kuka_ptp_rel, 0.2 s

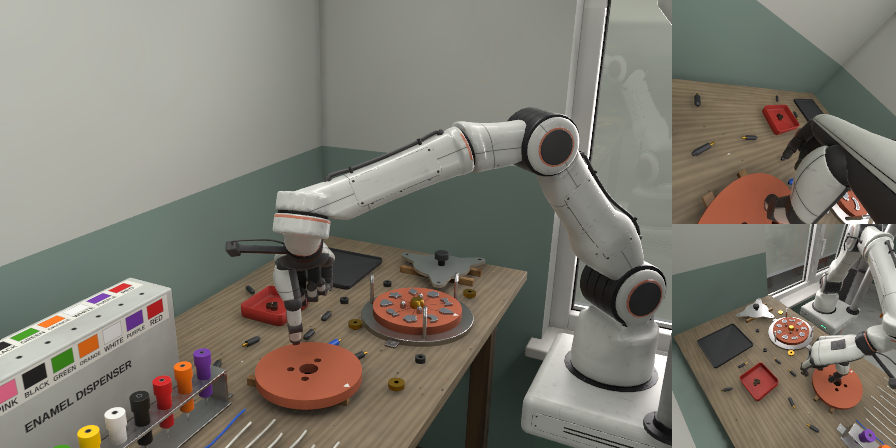R joints -46 29 78 -68 100 78, 579 339 86, 0 -2 -100, 59 -81 2, 45, tips 21 21 175, 21 112 177, 8 62 106, -14 57 94, -31 56 85. Torso joints 353. Base. Camera -32 1217 648, 48 -81 -33, -86 -50 -1

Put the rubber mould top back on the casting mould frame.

PTP_REL {A1 -1.22, A2 2.60, A3 -3.59, A4 0.98, A5 -3.70, A6 -4.15}
GRIP(45.2)
